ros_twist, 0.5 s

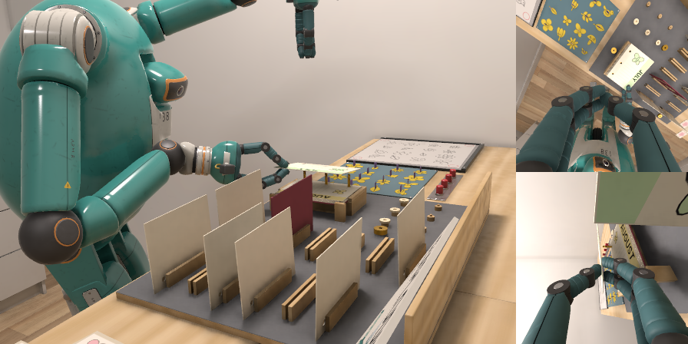R 393 -129 105, 99 5 -16, -15 -12 -98, 0, tips 0 -7 145, 12 6 147, -12 6 146. L 468 -18 336, 0 0 -100, -1 -100 0, 0, tips 0 5 145, 12 -3 146, -12 -3 146. Base. Camera 312 -1148 375, 3 96 -26, 100 -4 -5

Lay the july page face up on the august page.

right_twist: {linear: {x: 0.003, y: -0.001, z: -0.017}, angular: {x: -0.18, y: 0.13, z: 0.00}}
right_gripper: {position: 0.000}
right_thumb: {thumb_x: 0.000, thumb_y: 0.000, thumb_z: 0.000}
right_index: {index_x: 0.000, index_y: 0.000, index_z: 0.000}
right_middle: {middle_x: 0.000, middle_y: 0.000, middle_z: 0.000}
left_twist: {linear: {x: 0.000, y: 0.000, z: 0.000}, angular: {x: 0.00, y: 0.00, z: 0.00}}
left_gripper: {position: 0.000}
left_thumb: {thumb_x: 0.000, thumb_y: 0.000, thumb_z: 0.000}
left_index: {index_x: 0.000, index_y: 0.000, index_z: 0.000}
left_middle: {middle_x: 0.000, middle_y: 0.000, middle_z: 0.000}
cmd_vel: {linear: {x: 0.000, y: 0.000}, angular: {z: 0.000}}
